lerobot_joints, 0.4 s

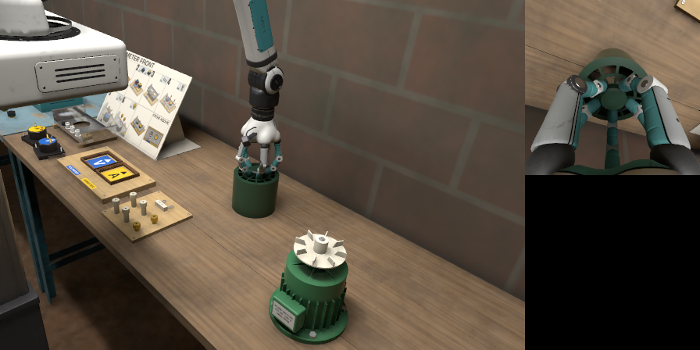R joints 2 64 95 0 21 -61, 578 -20 904, 0 0 -100, 53 85 0, 41, tips 0 -28 147, 28 -9 147, 17 23 148, -17 23 147, -26 -8 147. Torso joints 932. Base. Camera -165 -714 1437, 65 59 -48, 70 -71 9
{"j1.pos": 2.3, "j2.pos": 64.0, "j3.pos": 94.7, "j4.pos": 0.0, "j5.pos": 21.4, "j6.pos": -60.6, "grip.pos": 26, "thumb_x.pos": 0.0, "thumb_y.pos": -27.7, "thumb_z.pos": 147.0, "index_x.pos": 27.7, "index_y.pos": -9.1, "index_z.pos": 147.1, "middle_x.pos": 17.0, "middle_y.pos": 23.3, "middle_z.pos": 147.5, "ring_x.pos": -16.8, "ring_y.pos": 22.8, "ring_z.pos": 147.3, "little_x.pos": -26.4, "little_y.pos": -8.4, "little_z.pos": 147.2, "t1.pos": 932.1, "forward.pos": 0.0, "left.pos": 0.0, "turn_left.pos": 0.0}

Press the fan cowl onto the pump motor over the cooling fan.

{"j1.pos": 2.6, "j2.pos": 61.7, "j3.pos": 96.5, "j4.pos": 0.0, "j5.pos": 21.9, "j6.pos": -60.8, "grip.pos": 14, "thumb_x.pos": 0.0, "thumb_y.pos": -15.3, "thumb_z.pos": 140.9, "index_x.pos": 9.3, "index_y.pos": -2.9, "index_z.pos": 138.0, "middle_x.pos": 5.3, "middle_y.pos": 7.2, "middle_z.pos": 137.5, "ring_x.pos": -5.9, "ring_y.pos": 7.7, "ring_z.pos": 138.1, "little_x.pos": -8.9, "little_y.pos": -2.3, "little_z.pos": 137.9, "t1.pos": 932.1, "forward.pos": 0.0, "left.pos": 0.0, "turn_left.pos": 0.0}
